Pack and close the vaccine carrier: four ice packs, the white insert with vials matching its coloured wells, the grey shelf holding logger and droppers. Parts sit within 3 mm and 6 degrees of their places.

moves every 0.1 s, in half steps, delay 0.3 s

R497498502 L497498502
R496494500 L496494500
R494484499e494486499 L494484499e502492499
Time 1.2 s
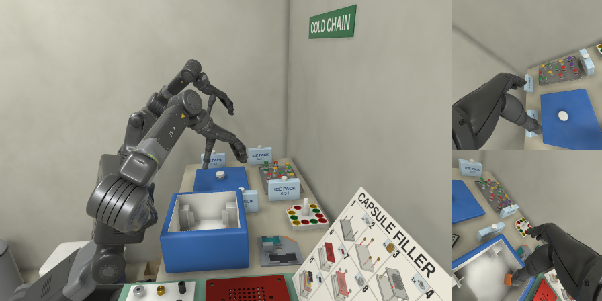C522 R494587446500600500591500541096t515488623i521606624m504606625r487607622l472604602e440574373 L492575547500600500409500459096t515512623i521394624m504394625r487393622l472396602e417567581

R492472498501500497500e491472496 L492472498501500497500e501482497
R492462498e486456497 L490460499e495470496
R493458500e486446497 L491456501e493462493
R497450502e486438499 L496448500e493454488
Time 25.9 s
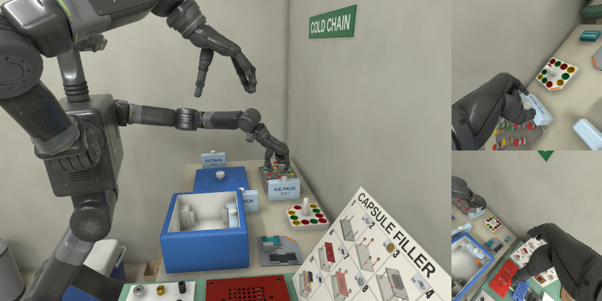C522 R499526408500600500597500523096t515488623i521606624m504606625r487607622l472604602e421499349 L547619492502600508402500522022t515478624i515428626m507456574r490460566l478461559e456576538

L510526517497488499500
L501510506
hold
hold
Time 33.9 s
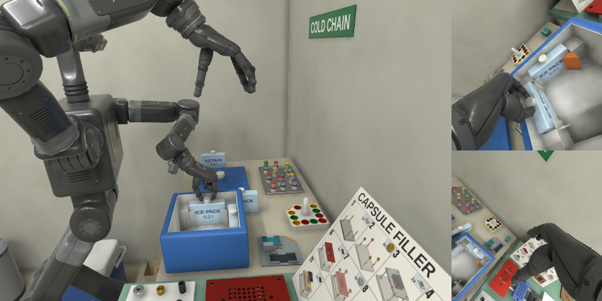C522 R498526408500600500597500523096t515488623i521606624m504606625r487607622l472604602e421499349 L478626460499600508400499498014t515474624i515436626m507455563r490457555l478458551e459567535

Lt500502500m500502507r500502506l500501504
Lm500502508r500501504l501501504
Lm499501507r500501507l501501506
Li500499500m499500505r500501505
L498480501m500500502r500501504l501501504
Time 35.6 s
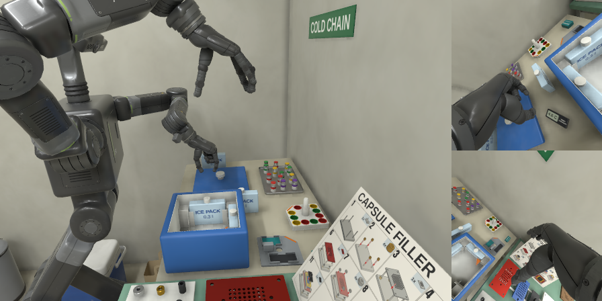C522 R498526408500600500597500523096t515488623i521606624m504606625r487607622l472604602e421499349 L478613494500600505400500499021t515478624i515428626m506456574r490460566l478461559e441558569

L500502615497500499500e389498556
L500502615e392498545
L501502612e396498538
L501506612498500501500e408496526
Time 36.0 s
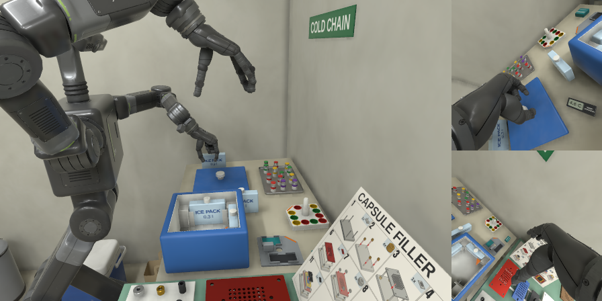C522 R498526408500600500597500523096t515488623i521606624m504606625r487607622l472604602e421499349 L478613517500600504400500499021t515478624i515428626m506456574r490460566l478461559e419557587

L501506612497500499500
L501508612
L501510612
L502514611498500501500
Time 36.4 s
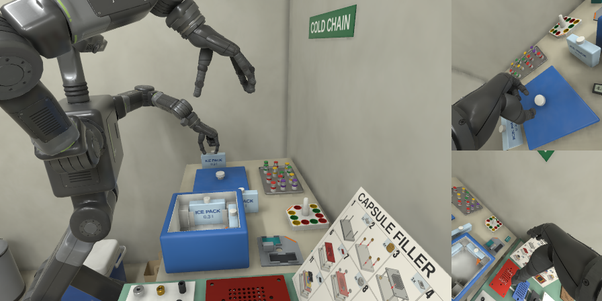C522 R498526408500600500597500523096t515488623i521606624m504606625r487607622l472604602e421500349 L478614541500600503400500499021t515478624i515428626m506456574r490460566l478461559e397556595

L501516609
L501522605499502498500e469498500
L500528596
L501532570500500500500
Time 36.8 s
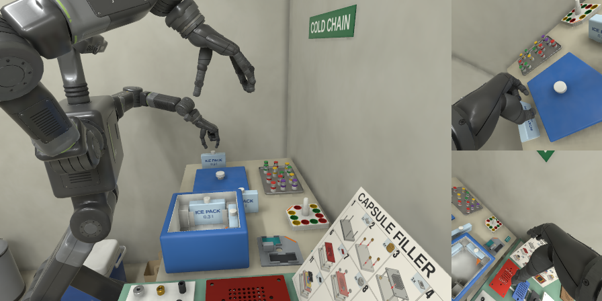C522 R498526408500600500597500523096t515488623i521606624m504606625r487607622l472604602e421500349 L478617565500600501400500499021t515478624i515428626m506456574r490460566l478461559e383557597

L501538537
L503524512
L501508502
hold
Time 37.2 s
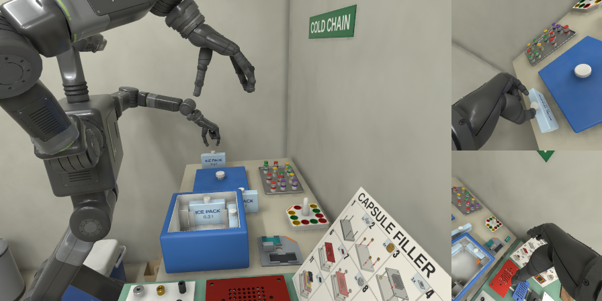C522 R498526408500600500597500523096t515488623i521606624m504606625r487607622l472604602e421499349 L478622584500600500400500500021t515478624i515428626m506456574r490460566l478461559e379557597

hold
hold
hold
L503498498
hold
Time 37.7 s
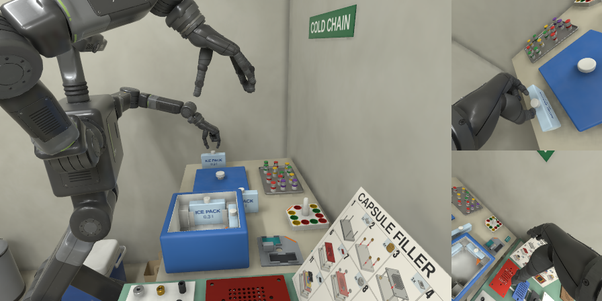C522 R498526408500600500597500523096t515488623i521606624m504606625r487607622l472604602e421499349 L478626586500600500400500500021t515478624i515428626m506456574r490460566l478461559e379558597

hold
hold
L502512496
L502524496500502500500t500497500i500505500
L502530499t500495500i500507500
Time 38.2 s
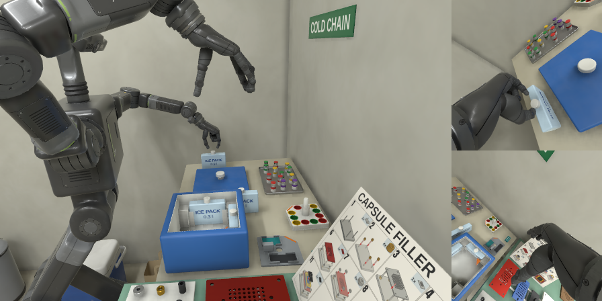C522 R498526408500600500597500523096t515488623i521606624m504606625r487607622l472604602e421499349 L479626586500600500400500500021t515478624i515428626m506456574r490460566l478461559e380558597

L502528499t500495500i500507500
L501518497t500495500i500507499
Lt500501500i500507500
Lt500501500i500506500
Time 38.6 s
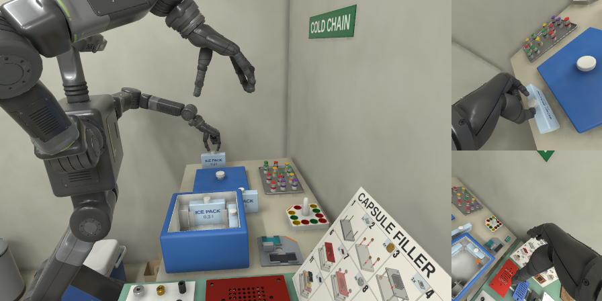C522 R498526408500600500597500523096t515488623i521606624m504606625r487607622l472604602e421499349 L479630586500600500400500501017t515475624i515432626m506456574r490460566l478461559e381559597

Lt500496499i500504499
Lt501488498i501507497m500500497r500500498l501500498
Lt502483496i502512495r500500497
Lt502483495m500500497l501500497
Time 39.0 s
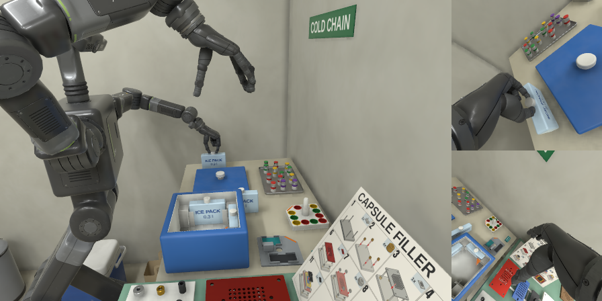C522 R498526408500600500597500523096t515488623i521606624m504606625r487607622l472604602e421499349 L479632586500600500400500501013t515475625i515438626m506456575r490460566l478461559e382559597

Li502514495m500500497r500500497
Lt501484496m500500497r500500497l501500498
L502486499t501485496m500500497r500500497l500500498
L502464499m500500497r500500497l500500498
